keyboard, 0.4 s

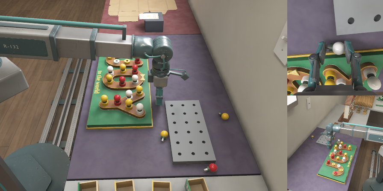R 62 663 691, 0 100 0, -3 0 -100, 40. Base. Camera 1457, 0 69 73, 100 0 0

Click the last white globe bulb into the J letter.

> d17 f15 w37 e1 x9
